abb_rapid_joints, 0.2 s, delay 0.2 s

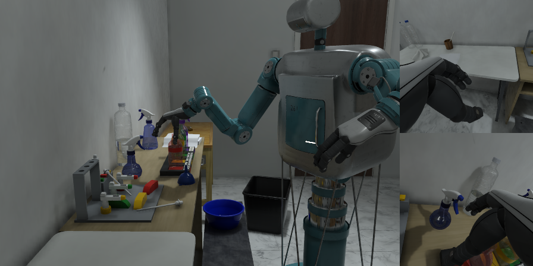R joints 30 18 -11 118 -18 -102 71, 546 -336 917, 38 1 -92, 43 -89 16, 96, tips 15 -9 124, 21 102 125, 4 103 125. L joints 8 53 35 112 79 -85 25, 444 429 1008, 10 -52 -85, -98 -17 -1, 50, tips 15 -14 124, 24 -79 125, 6 -79 125. Torso joints 268. Base. Camera 995 956 1225, -41 -89 -21, -90 43 -2
T_ROB_R: MoveAbsJ [29.8,18.5,-10.6,117.6,-17.6,-102.0,70.9], vmax, fine, tool0;
T_ROB_R: g_MoveTo 96.0;
T_ROB_R: Set_thumb [14.8,-9.4,123.7];
T_ROB_R: Set_index [21.3,101.9,125.4];
T_ROB_R: Set_middle [3.9,103.1,125.1];
T_ROB_L: MoveAbsJ [8.0,53.0,35.4,111.5,79.1,-85.4,25.2], vmax, fine, tool0;
T_ROB_L: g_MoveTo 49.7;
T_ROB_L: Set_thumb [15.2,-14.5,124.4];
T_ROB_L: Set_index [23.8,-79.2,125.3];
T_ROB_L: Set_middle [5.9,-79.2,125.3];
Set_torso [268.4];
Set_base [0.0,0.0,0.0];

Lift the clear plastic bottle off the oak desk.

T_ROB_R: MoveAbsJ [32.5,18.1,-1.5,111.2,-27.0,-92.3,90.2], vmax, fine, tool0;
T_ROB_R: Set_thumb [14.8,-10.7,123.4];
T_ROB_R: Set_index [21.3,104.5,124.9];
T_ROB_R: Set_middle [4.0,104.7,124.8];
T_ROB_L: MoveAbsJ [8.0,53.1,35.4,111.5,79.2,-85.5,25.3], vmax, fine, tool0;
T_ROB_L: g_MoveTo 49.8;
T_ROB_L: Set_thumb [14.8,-14.7,124.8];
T_ROB_L: Set_index [24.1,-78.8,125.2];
Set_base [0.0,0.1,0.0];
